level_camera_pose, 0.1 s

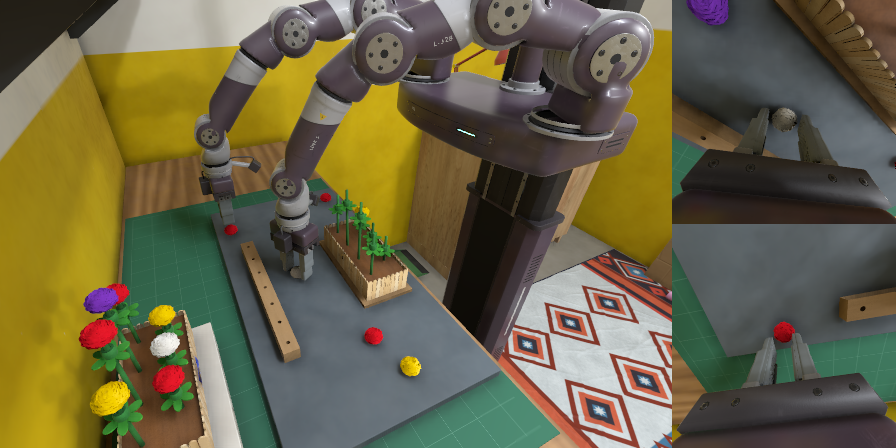R -281 491 749, -1 100 0, 43 1 -90, 24. L -86 524 586, 1 100 0, 82 -1 -58, 42. Base. Camera 564, 0 57 82, 100 0 0
R430623437499600500543501410024 L478631397501600500582499442042 B500500500

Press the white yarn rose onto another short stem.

L478633397500600500582499442042
